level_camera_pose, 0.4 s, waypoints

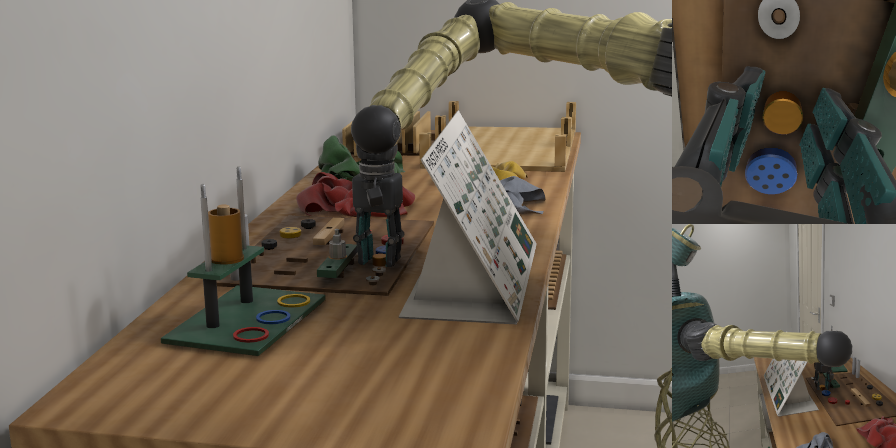R 58 613 1945, 0 100 0, -92 0 38, 40. Base. Camera 643, -1 27 96, 100 4 0
R515653736500600500408500538040 B500500500

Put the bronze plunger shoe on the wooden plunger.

R515653736500600500407500538015
